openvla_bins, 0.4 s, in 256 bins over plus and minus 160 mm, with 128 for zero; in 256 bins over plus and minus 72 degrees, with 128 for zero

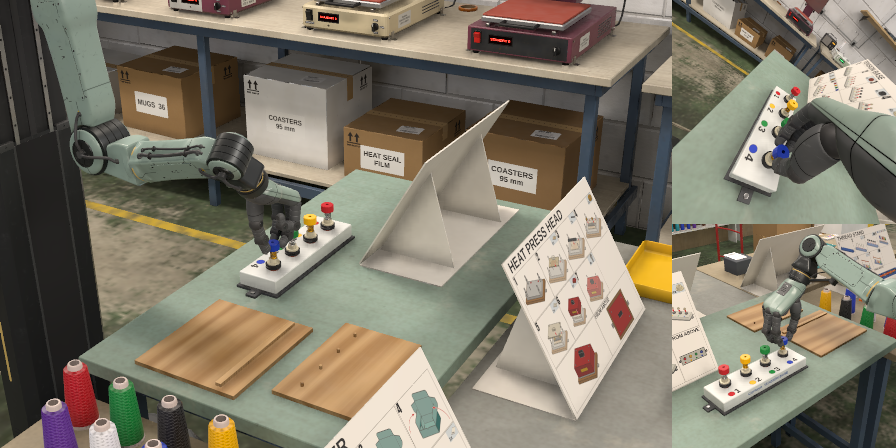R -129 36 1980, 1 90 44, 61 -35 71, 19, tips 19 37 148, 31 75 150, 8 76 150, -14 48 75. Base. Camera 988, -2 -90 -43

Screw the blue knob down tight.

127 128 129 129 182 154 9 129 129 128 128 128 128 128 128 128 128 129 126 128 128 128
